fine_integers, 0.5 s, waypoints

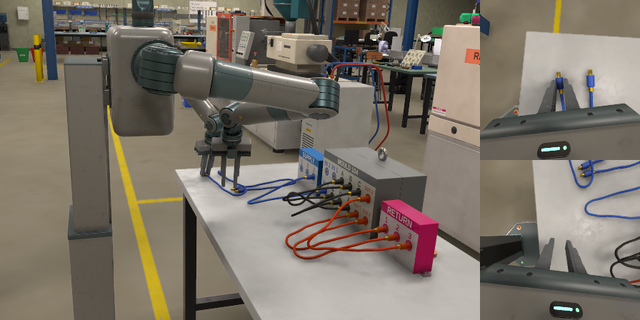R 347 82 990, 5 25 -97, 98 -19 0, 29. L 371 558 872, -8 34 -94, 97 23 0, 17. Base. Camera -98 -1466 1544, 29 92 -28, 96 -29 3
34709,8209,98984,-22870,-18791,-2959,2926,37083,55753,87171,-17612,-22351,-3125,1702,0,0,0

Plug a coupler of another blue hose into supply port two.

34670,8195,99002,-22871,-18794,-2964,2926,40782,55514,106426,-20560,-19962,-3654,9,7,-3,-2
